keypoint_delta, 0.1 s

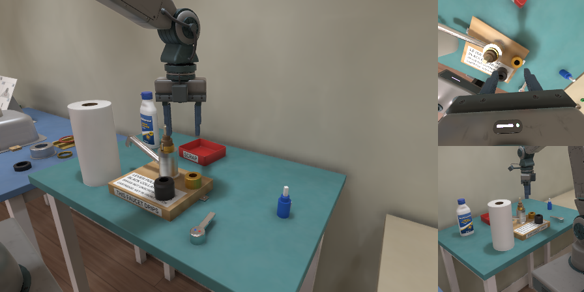R -83 210 606, 0 100 1, 100 0 3, 56. Camera 385, 0 38 92, 100 -1 0

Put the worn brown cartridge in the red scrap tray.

R468480522505499531493500468
